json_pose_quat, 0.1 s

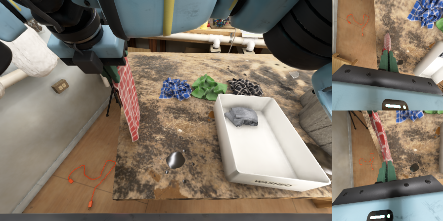R 460 133 309, 41 0 -91, 1 -100 0, 3. L 606 142 313, 0 0 -100, 0 -100 0, 3. Base. Head 0 47. Camera 184 0 483, 68 0 -73, 0 -100 0
{"right": {"position": [0.460, 0.133, 0.309], "rotation": [0.000, -0.978, -0.003, -0.209], "gripper": 0.003}, "left": {"position": [0.606, 0.142, 0.313], "rotation": [0.002, -1.000, -0.002, 0.000], "gripper": 0.003}, "base": [0.000, 0.000, 0.000], "head": [-0.001, 0.821]}

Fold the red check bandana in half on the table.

{"right": {"position": [0.461, 0.123, 0.289], "rotation": [0.000, -0.978, -0.003, -0.208], "gripper": 0.000}, "left": {"position": [0.607, 0.128, 0.291], "rotation": [0.004, -1.000, -0.002, 0.000], "gripper": 0.000}, "head": [0.000, 0.823]}
